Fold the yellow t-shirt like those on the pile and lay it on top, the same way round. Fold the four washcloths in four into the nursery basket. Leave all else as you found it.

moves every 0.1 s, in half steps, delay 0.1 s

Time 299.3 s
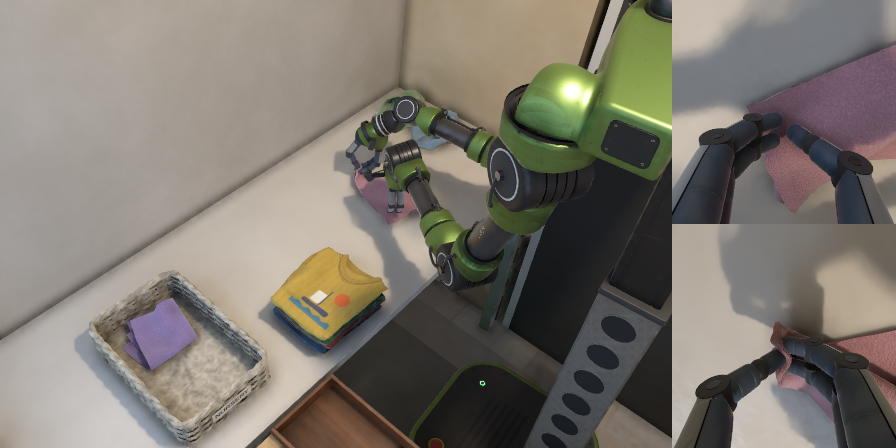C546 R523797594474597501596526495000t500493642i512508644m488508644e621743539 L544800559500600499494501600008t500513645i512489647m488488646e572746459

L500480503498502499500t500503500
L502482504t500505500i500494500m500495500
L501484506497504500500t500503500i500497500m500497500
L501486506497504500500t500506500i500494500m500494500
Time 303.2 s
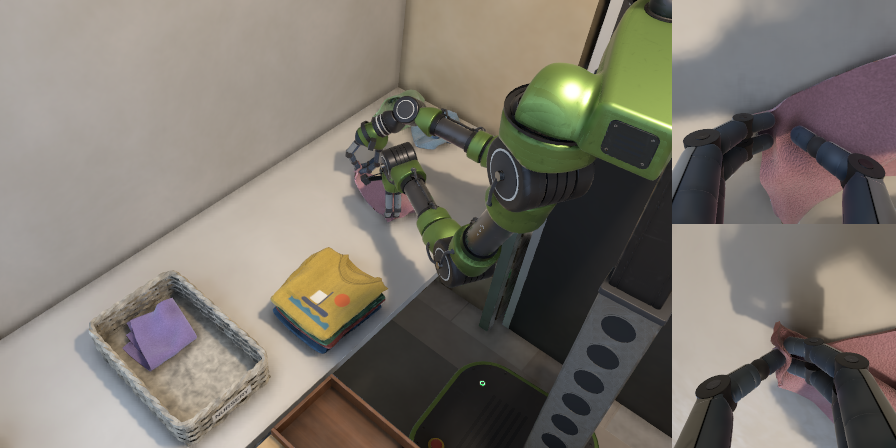C546 R523797594474597501596526495000t500493642i512508644m488508644e621743539 L543805559501600497493503600013t500514641i512484644m488484644e570745462

Lt500503503i500499502m500499502
Lt500503502i500498502m500498502
Lt500506502i500496502m500496502
Lt500509502i500494501m500493501
Lt500509502i500493501m500493501
Lt500509502i500493501m500493501
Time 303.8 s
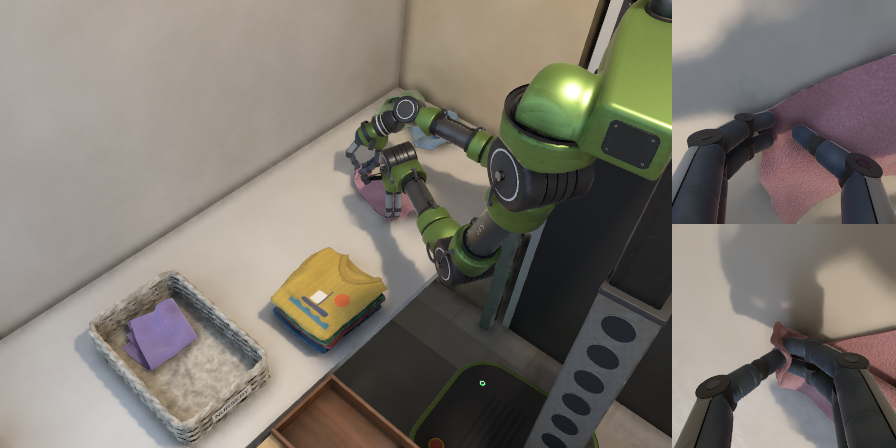C546 R523797594474597501596526495000t500493642i512508644m488508644e621743539 L543805560501600497494504600018t500517644i512482646m488482645e570745462

Lt500508502i500494501m500494501
Lt500505502i500497501m500497501
Lt500500501i500501500m500501500
Lt500494499i500505499m500505499
Lt500490497i500509498m500508498
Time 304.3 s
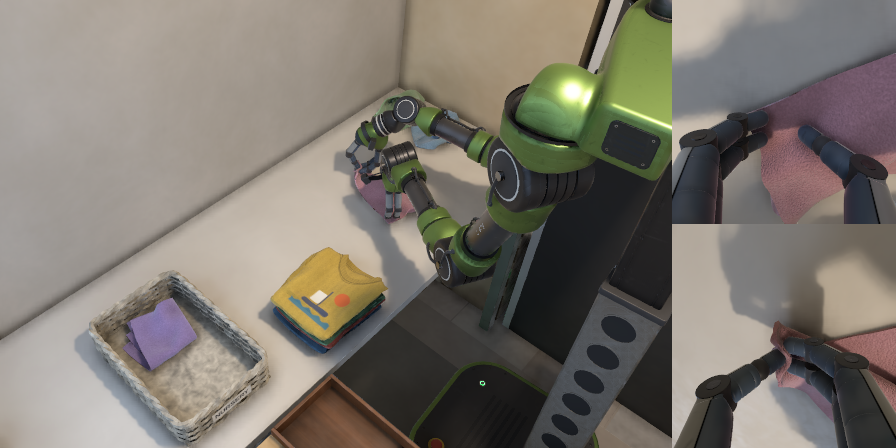C546 R523797594474597501596526495000t500493642i512508644m488508644e621743539 L543804560501600497494503600028t500522645i512477646m488477646e570745462

L502506497t500485494i500513496m500512496
Li500510497m500510497
Lt500492498i500507499m500507499
Lt500498501m500503501
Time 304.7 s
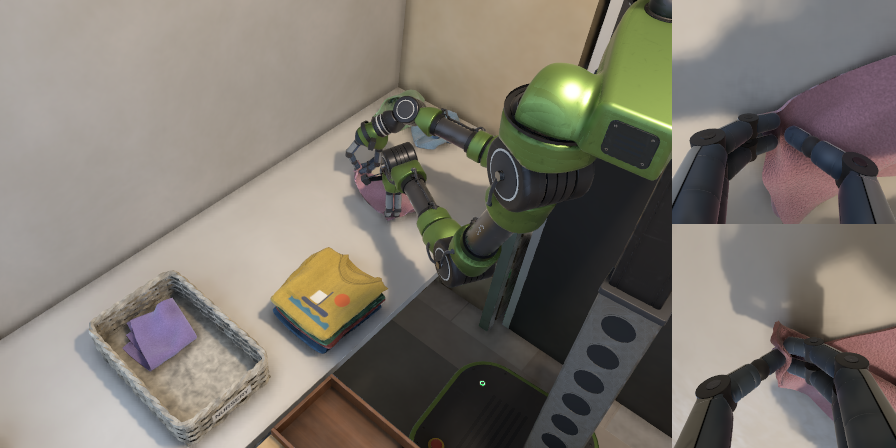C546 R522797594474597501596526495000t500493642i512508644m488508644e621743539 L543805559501600496494504600003t500508640i512489643m488488643e570745462

hold
Lt500501502i500501501
Lt500502502i500500501m500500501
Lt500503502i500499501m500499501
Lt500501501i500500501m500500501
Lt500501501
Lt500498500i500502500m500503500
Lt500495499i500504499m500505499
Lt500490496i500508497m500509497
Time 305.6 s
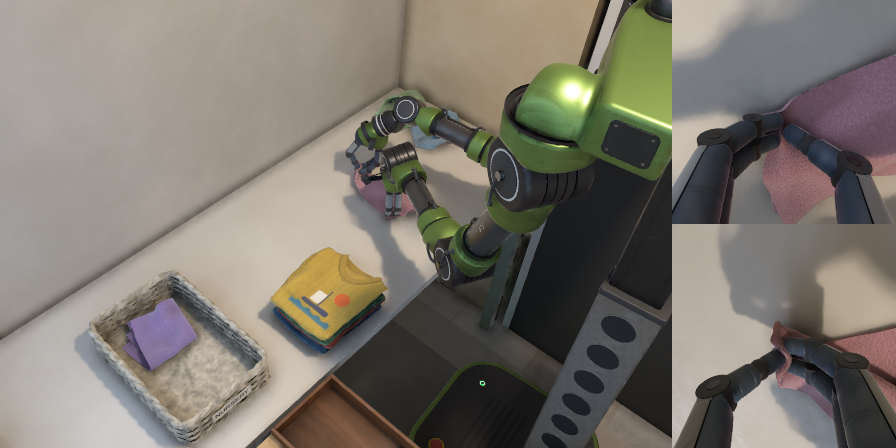C546 R523797594474597501596526495000t500493642i512508644m488508644e621743539 L543805559501600496494504600000t500508643i512491645m488490645e570745462

Li500508497
Lt500490495i500509497m500509496
Lt500492496i500506498m500509497
Lt500485491i500512494m500515493
Lt500480487i500516491m500520490
Lt500480487
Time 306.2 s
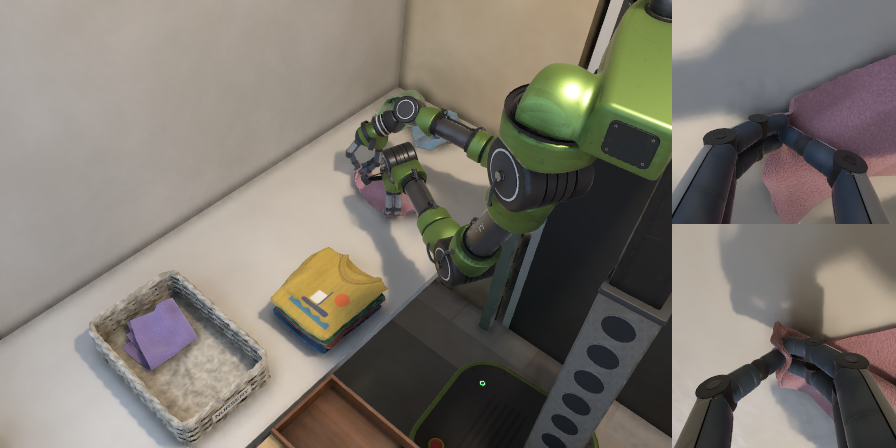C546 R523797594474597501596526495000t500493642i512508644m488508644e621743539 L543805559501600496494504600000t500503641i512496643m488493644e570745462

Li500516492
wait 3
Lm500517491
hold
hold
L501502498502500501500
L501504498504500501500
L501506498507500500500
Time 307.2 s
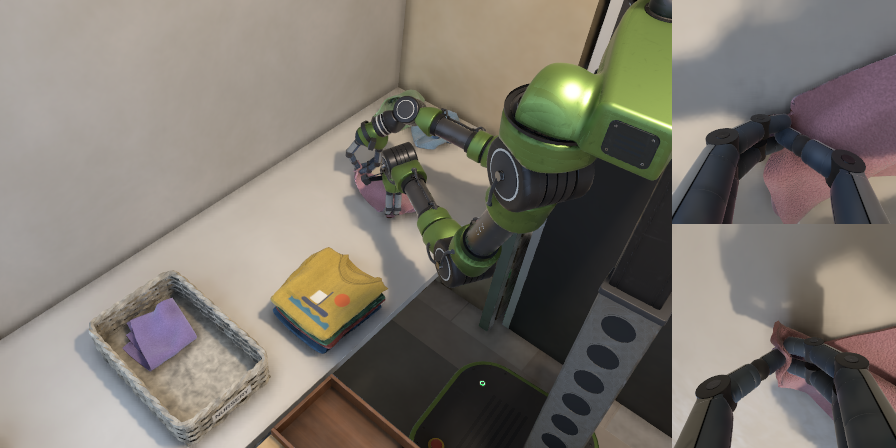C546 R523797594474597501596526495000t500493642i512508644m488508644e621743539 L543805559501600497494503600000t500500640i512498643m488495643e570745462

L500506497507500500500
L498506496
L495506494504502501500
L490506490502506501500
